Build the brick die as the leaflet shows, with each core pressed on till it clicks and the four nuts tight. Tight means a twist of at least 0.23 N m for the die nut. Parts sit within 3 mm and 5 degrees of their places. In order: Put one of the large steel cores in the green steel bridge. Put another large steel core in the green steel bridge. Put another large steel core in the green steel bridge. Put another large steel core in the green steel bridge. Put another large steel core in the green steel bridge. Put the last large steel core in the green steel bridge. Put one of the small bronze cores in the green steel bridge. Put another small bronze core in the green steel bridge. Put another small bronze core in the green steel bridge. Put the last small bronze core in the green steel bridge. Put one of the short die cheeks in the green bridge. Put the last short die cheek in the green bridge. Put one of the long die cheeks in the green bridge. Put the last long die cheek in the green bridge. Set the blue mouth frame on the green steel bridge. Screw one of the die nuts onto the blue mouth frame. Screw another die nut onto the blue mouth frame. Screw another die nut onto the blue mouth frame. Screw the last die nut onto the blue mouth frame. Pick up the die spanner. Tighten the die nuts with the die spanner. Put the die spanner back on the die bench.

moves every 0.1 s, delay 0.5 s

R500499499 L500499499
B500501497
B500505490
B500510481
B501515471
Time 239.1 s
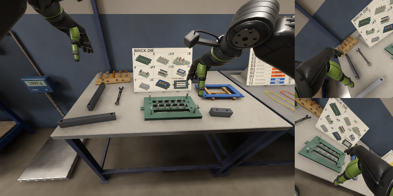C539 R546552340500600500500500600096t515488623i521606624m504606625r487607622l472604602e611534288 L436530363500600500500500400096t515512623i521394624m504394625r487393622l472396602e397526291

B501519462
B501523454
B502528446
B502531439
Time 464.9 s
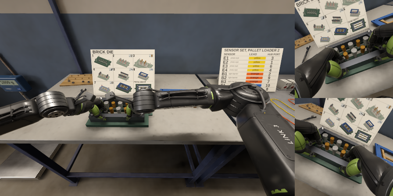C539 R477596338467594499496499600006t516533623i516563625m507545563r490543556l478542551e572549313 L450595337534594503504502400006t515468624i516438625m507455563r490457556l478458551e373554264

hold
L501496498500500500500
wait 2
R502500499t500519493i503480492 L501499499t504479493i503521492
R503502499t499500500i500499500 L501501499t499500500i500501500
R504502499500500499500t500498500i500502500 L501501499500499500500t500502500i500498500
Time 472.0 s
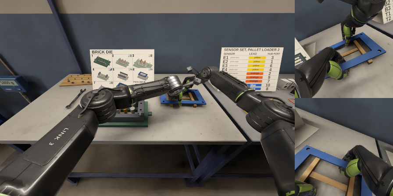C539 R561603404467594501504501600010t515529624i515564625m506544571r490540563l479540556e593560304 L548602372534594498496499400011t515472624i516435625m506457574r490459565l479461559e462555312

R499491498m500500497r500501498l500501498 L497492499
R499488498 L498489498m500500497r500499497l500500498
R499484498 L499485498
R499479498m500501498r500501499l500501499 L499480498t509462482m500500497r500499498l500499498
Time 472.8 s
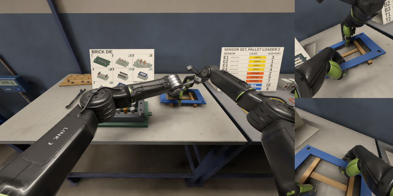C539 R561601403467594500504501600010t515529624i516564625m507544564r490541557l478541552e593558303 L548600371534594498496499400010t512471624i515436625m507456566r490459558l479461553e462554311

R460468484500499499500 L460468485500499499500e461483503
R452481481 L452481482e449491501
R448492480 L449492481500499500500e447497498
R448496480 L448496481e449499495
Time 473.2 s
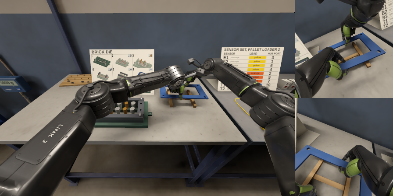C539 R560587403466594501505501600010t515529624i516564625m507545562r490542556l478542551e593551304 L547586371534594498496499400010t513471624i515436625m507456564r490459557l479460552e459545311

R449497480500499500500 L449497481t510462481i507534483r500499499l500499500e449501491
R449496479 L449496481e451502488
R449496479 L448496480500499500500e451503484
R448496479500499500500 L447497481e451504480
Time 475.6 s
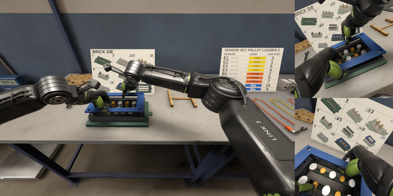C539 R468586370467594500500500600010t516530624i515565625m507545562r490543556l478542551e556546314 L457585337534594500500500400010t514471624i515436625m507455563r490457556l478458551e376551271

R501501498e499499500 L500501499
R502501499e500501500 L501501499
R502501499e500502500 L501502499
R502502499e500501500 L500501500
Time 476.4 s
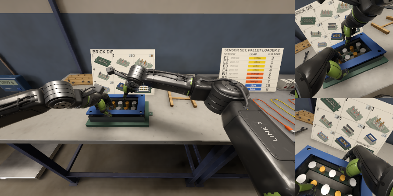C539 R469590370464593501499499600010t515530624i515565625m507545562r490543556l478542551e558548314 L458589337532595501500501400010t515471624i515436625m507455563r490457556l478458551e377552272

R501499498 L501499499
R501502498 L501502499
R502503498 L500503499
R502501498 L500501499
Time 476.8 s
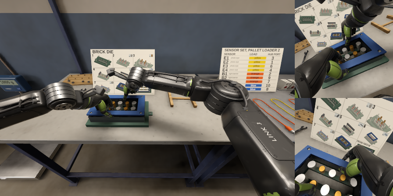C539 R469591370464593501500499600010t515530624i515565626m507545562r490543556l478542551e558548314 L458590337532595501500501400010t515471624i515436625m507455563r490457556l478458551e377552272

R502500498 L500500499
R501499498 L500499499
L501499499
hold
hold
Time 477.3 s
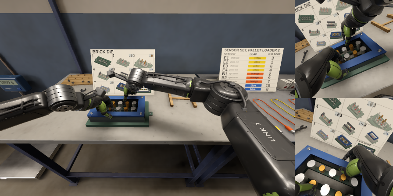C539 R469593369464593501500499600010t515530624i515565626m507545562r490543556l478542551e559549314 L458592337532595501500501400010t515471624i515436625m507455563r490457556l478458551e377553272

R501497499 L501497499500500500500
hold
hold
hold
hold
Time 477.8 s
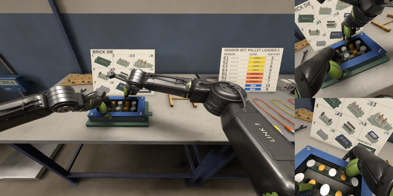C539 R469593370464593501500499600010t515530624i515565625m507545562r490543556l478542551e558549314 L458592337532595501500501400010t515471624i515436625m507455563r490457556l478458551e377553272

Lt510462482i507533484
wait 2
R501499499t503528489i505471488 L501499499t507472489i504524490
R501500498t501508498i501491498 L501500499t502491498i501508498
Rt500499500i500501500 Lt500501500i500499500
Rt500497500i501503500 L501501499t500503500i500497500
Rt500494500i501504500m500500501 Lt501504500i500496500
Rt500493500i500504500m500499505r500499502l500499501 L501500499
R501500499t500496500m500499506r500498506l501498505 Lt500503500m500500501r500500501
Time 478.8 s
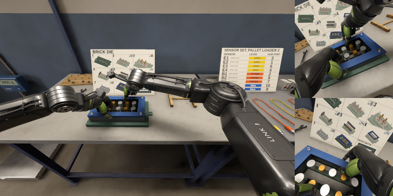C539 R469593370464593501500499600011t515530624i515566626m507545562r490543556l478542551e558549314 L458592337532595502500502400011t515471624i515435625m507455563r490457556l478458551e377553272

Rt500499500i500500499m500500506r500499504l500498504 Lt500502500m500501505r500501502l500500503
Rm500500506r500499506l501499506 Lt500501500m500502507r500502506l501502505
Ri500499500m500500505r500499505 Lm500501507r500501504l501502506
R502498499m500499504l501500504 L501498499m500500503r500503504l501501503
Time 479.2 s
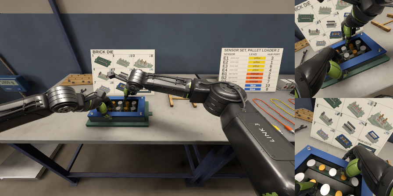C539 R469593370464593501499499600018t515524624i516571626m507545564r490543556l478542551e558549314 L458593337532595501500501400017t515476624i515431625m507455563r490457556l478458551e377553273

R502496499 L501495499t500499500m500500502r500502504l500500502
R501492499r500500501 L501492499m500500502l500500502
R501488499 L501489499
R501485499 L501487499m500500502r500499501
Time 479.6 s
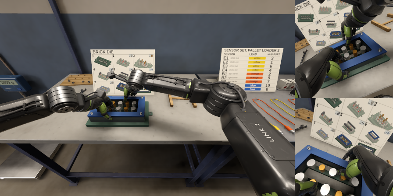C539 R469593370464593501499499600019t515523624i515571625m507544572r490541564l478539558e558550314 L458593337532595501500501400018t515477624i515431625m507457570r490459561l478460556e377553273

R501478499 L501485499m499499502r500499501
R505472497501498499500 L501484499r500499501l501501501
R520464492501492497500 L501480499
R537461486502487496500e537480493 L501477499
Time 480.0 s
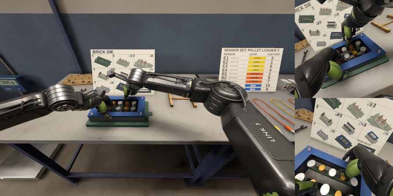C539 R469591370464593501499499600019t515523624i515571626m507543574r490540566l479540560e558548314 L458590337532595501500501400017t515476624i515430625m507457572r490461565l478460558e377552273

R552471481503485495500e551486489 L502481499
R560483477503484495500e560496484 L502487499
R562490476502484495500e559502480 L501494499
R563491476502484495500e557504475
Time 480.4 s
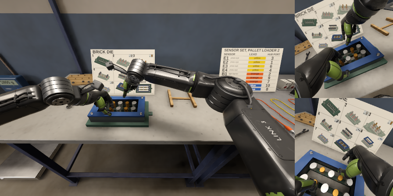C539 R473579368466594500494498600019t515523624i515571626m507543574r490540566l479540560e562543313 L458583337532595501500501400018t515476624i515430625m506457574r490460566l479461559e377550273

R563492476502484495500e554507471
R564492476502484495500e550506467
R563493476502485494500
R562492476502484494500
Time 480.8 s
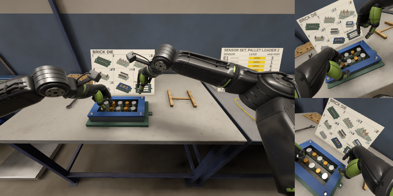C539 R497570360473596497471495596019t515523624i515571626m507543574r490540566l479540560e587540307 L458578337532595501500501400018t515476624i515430625m506457574r490460566l479461560e377548274

R563492475502484495500
R563492476502484495500
R564492476502484494500
R564492476502484494500e523504461
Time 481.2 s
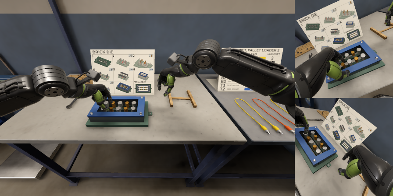C539 R525567350482598496450494586019t515523624i515571626m507543574r490540566l479540560e609542293 L458577338532595501500501400018t515476624i515430625m506457574r490460566l479461560e377548274

R562493476502484495500
R561492476502484495500
R555493478502486495500
R547494482501489496500
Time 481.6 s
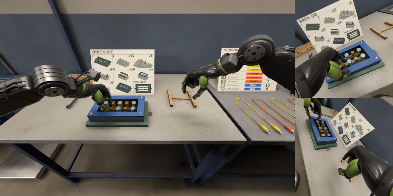C539 R552563340490599497431496572019t515523624i515571626m507543574r490540566l479540560e623547276 L458577338532595501500501400018t515476624i515430625m506457574r490460566l479461560e377548274

R534496487500494497500
R521497492
R510498496
hold
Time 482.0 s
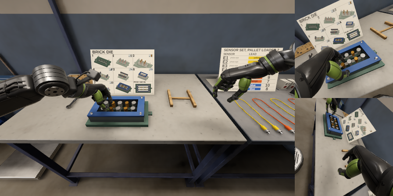C539 R579560330498600500416498554019t515523624i515571626m507543574r490540566l479540560e630549261 L458577338532595501500501400018t515476624i515430625m506457574r490460566l479461560e377548274

hold
hold
hold
hold
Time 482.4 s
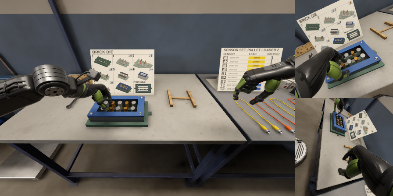C539 R590559326500600500413500550019t515523624i515571626m507543574r490540566l479540560e631549257 L458577338532595501500501400018t515476624i515430625m506457574r490460566l479461560e377548274

R500499499
hold
L500500500
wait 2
L499499499 B500501499
B501507492
B503518480
B505531467
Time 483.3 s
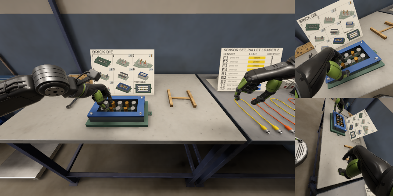C539 R590559326500600500413501550019t515523624i515571626m507543574r490540566l479540560e632549257 L458577338532595501500501400018t515476624i515430625m506457574r490460566l479461560e377548275

B508541455
B510550446
R499499501 B511557438
R500500501 B512560434
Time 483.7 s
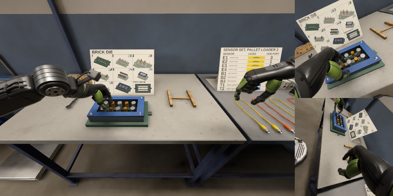C538 R590560326500600500413500550019t515523624i515571626m507543574r490540566l479540560e629549256 L457577338531595501500501400018t515476624i515430625m506457574r490460566l479461560e375548276

B513562431
B513561433
B512557437
B511551443
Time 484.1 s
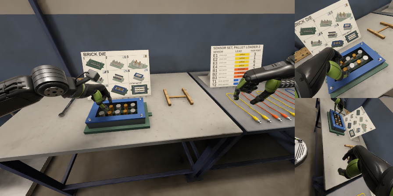C538 R589559326500600500413501550019t515523624i515571626m507543574r490540566l479540560e628549255 L457577338532595501500501400018t515476624i515430625m506457574r490460566l479461560e374548278

B509544451
B506535461
B503523475
B502511488
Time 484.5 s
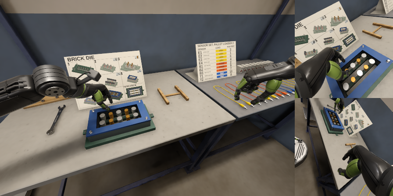C538 R590559326500600500413501550019t515523624i515571626m507543574r490540566l479540560e630549255 L458577338532595501500501400018t515476624i515430625m506457574r490460566l479461560e376548278

hold
hold
hold
L498499499500499500500
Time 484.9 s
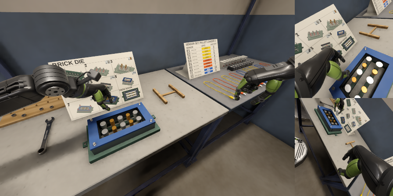C539 R590559326501600500413501550019t515523624i515571626m507543574r490540566l479540560e632549256 L458578338532595501500501400018t515476624i515430625m506457574r490460566l479461560e378548275

hold
hold
hold
hold
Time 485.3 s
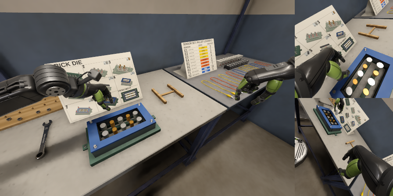C539 R590560326500600500413500550019t515523624i515571626m507543574r490540566l479540560e631549257 L458577338531595501500501400018t515476624i515430625m506457574r490460566l479461560e376548274

Li500499500
Lt500506502i500493502
Lt499517502i499481502
Lt500528500i500471499
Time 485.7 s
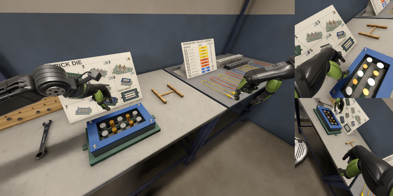C539 R590559326500600500413501550019t515523624i515571626m507543574r490540566l479540560e632549257 L458577338531595501501501400018t515476624i515430625m506457574r490460566l479461560e377548275

Lt500529498i500473497
Lt501520497
hold
hold
hold
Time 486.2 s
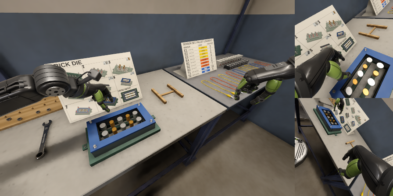C539 R590559326500600500413501550019t515523624i515571626m507543574r490540566l479540560e632549257 L458577338531595501501501400044t514492626i515411627m506456574r490460566l479461560e377548275

L490499493t500492502i500513502
L478499485500501500500t500484501i500517499
L462499475501503502500t500485500i500515497
L451499468501506503500t499490496i500512486
L446499464501508504500t500492491i501511484
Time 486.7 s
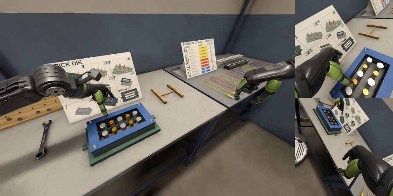C539 R590559326500600500413501550019t515523624i515571626m507543574r490540566l479540560e631549257 L458577338531595501501501400072t515512623i515395624m506456574r490460566l479461560e377548275

L445499463501508504500t500489484i501510488
L444499462500508504500t501490486i502510495
L444499464500508504500t501489491i501509499
L443500468500508505500t501490497i501505500e506511445
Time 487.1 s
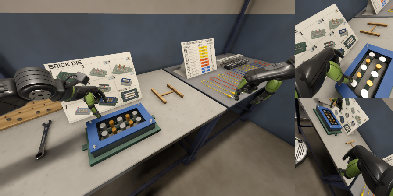C539 R590559326500600500413500550019t515523624i515571626m507543574r490540566l479540560e631549257 L446577330529596501498502400047t516497624i515413622m506456574r490460566l479461560e369551256

L441500475501508505500t500498499i500503499e508512459
L441500497501508505500t500494498i501509497m500500498r500500498l500500498e503506487
L444500522500508505500t500499500i500501500m501500500r500500501l500500501
L452501542499508505500t501497500m500500501r500500501l500500501
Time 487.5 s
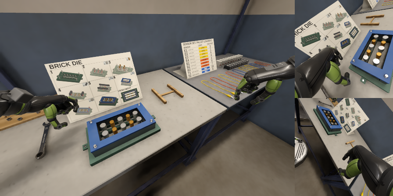C538 R590559326500600500413500550019t515523624i515571626m507543574r490540566l479540560e632549257 L422577314524597500486503401027t516484608i517428608m506456574r490460566l479461560e367555226

L460500553500508505500l500500501
L464500557501508505500
L466500557501508505500
L468501554501507505500
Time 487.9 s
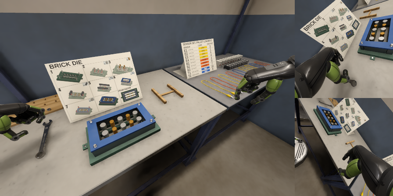C538 R590559327500600500413500550019t515523624i515571626m507543574r490540566l479540560e632549258 L396577309517598499474504404015t516476606i518435606m506457573r490460565l479461559e368557219

L470502551501507505500e513489560
L473511546502507505500
L478523539502506505500
L483535530501506505500
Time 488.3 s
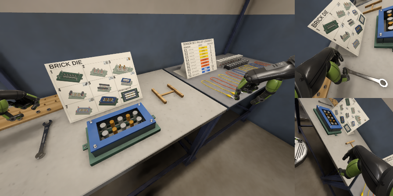C538 R590559326501600500413501550019t515523624i515571626m507543574r490540566l479540560e632549257 L378577330512599498462503407015t517475606i517432608m506457575r490460566l478461560e367553243

L490542518501506505500
L496542508501504504500
L500532502501502502500
L501520500
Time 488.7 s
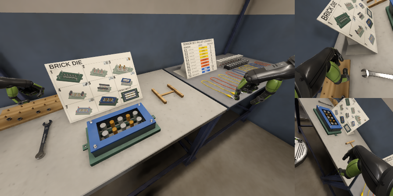C539 R590559326501600500413501550019t515523624i515571626m507543574r490540566l479540560e632549257 L364581351506600499452502412015t517475606i517432608m506457575r490460566l478461560e373550266

L501508499
hold
hold
hold
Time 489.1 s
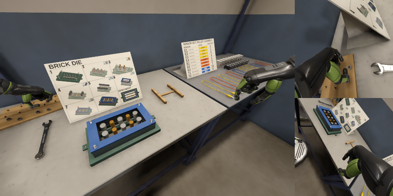C539 R590559326501600500413501550019t515523624i515571626m507543574r490540566l479540560e632549257 L360599358501600499446500416015t517475606i517432608m506456575r490460566l478461560e376556273

hold
hold
L501498499
hold
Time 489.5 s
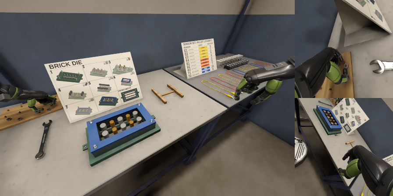C539 R590559326501600500413501550019t515523624i515571626m507543574r490540566l479540560e632549257 L360602358501600500446500416015t517475606i517432608m506457575r490460566l478461560e376557273

hold
L500503499500501501500
L500508499
L500510499
L500508499
L501505499
L501502499
L500500499
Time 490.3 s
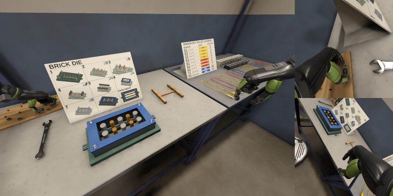C539 R590559326501600500413501550019t515523624i515571626m507543574r490540566l479540560e632549257 L360604358500600500445500417015t517475606i517432608m506457575r490460566l478461560e376558273

hold
hold
Lt500495500i500504500
hold
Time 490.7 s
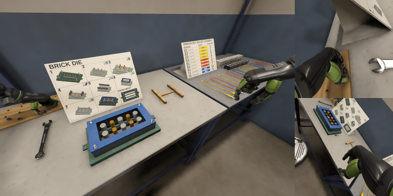C539 R590559326501600500413501550019t515523624i515571626m507543574r490540566l479540560e632549257 L360607358500600500445500416015t517475606i517432607m506457575r490460566l478461560e376559273

Li500504501
Lt500498500i500504501
Li500504501
Lt500502500i501505500
Lt500504500i501505500
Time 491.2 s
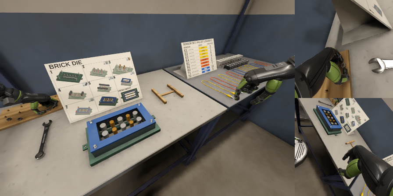C539 R590559326500600500413501550019t515523624i515571626m507543574r490540566l479540560e632549257 L360607358500600500445500417012t517472606i517434607m506457575r490460566l478461560e376559273

Lt500503500i501505500
Li500505500
Li500505500
Lt500498499i500501499
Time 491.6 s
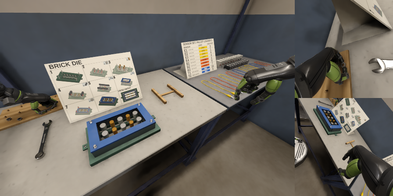C539 R590559326500600500413501550019t515523624i515571626m507543574r490540566l479540560e632549257 L360607358500600500445500417007t517469606i518438608m506457574r490460566l478461560e376559273

Lt501494498i501503498m500500498r500500498l501500498
Lt501490497i502506496m500500497r500500497l501500497
Lt500491497i501508496r500500497
L500499499i501509495m500500497r500500497l501500497
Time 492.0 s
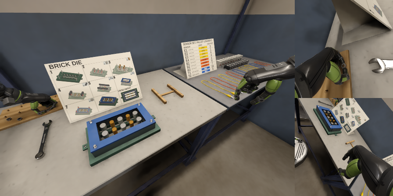C539 R590559326500600500413501550019t515523624i515571626m507543574r490540566l479540560e632549257 L360607358500600500445500417008t517473607i519443608m506457574r490460566l478461560e376559273

L501496499m500500497r500500497
L500489499m500500497r500500497l500500498
L500478500500499500500m500500497r500500497l500500498
Re500500499 L501464500500495500500e498484496
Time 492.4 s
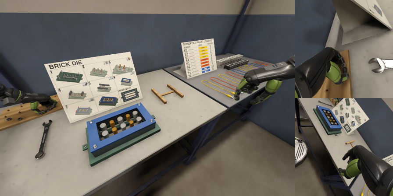C539 R590559326501600500413501550019t515523624i515571626m507543574r490540566l479540560e632549257 L360607358500600500445500416005t518469607i519442608m506457572r490460564l479461558e376559273

L502449499500488500500t499494496m500500497r500499497l500499498
L501438498501483500500
L501434498501482500500m500500497l500499498
L509437493500481500500
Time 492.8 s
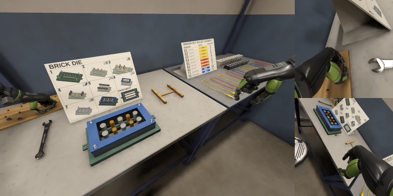C539 R590559326501600500413501550019t515523624i515571626m507543574r490540566l479540560e632549257 L360604358500600500445500416005t518469607i518441608m506457569r490460561l479461555e376557273

L521444484500481500500m500499498r500499499l500499499
L530459474500481500500
L537477467500483499500
L542490464500484499500r499499499
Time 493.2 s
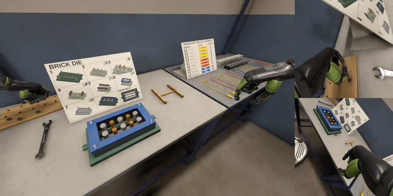C539 R590559326501600500413501550019t515523624i515571626m507543574r490540566l479540560e632549257 L360582358500600500462500408005t518469607i518441608m506456565r490460558l479460553e374548268

L547496462499483499500
L551498459499481499500
L551500458499481499500
L551500459499482499500
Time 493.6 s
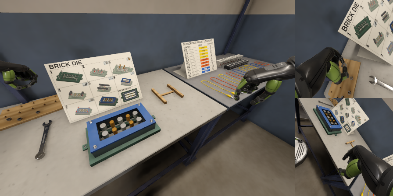C539 R590559326500600500413501550019t515523624i515571626m507543574r490540566l479540560e632549257 L370561350499600500490500401005t518469607i518441608m506456563r490459557l478459551e370546257

L553499458499481499500e501492502
L554499460498481499500
L556499469498482499500
L561500480498481499500
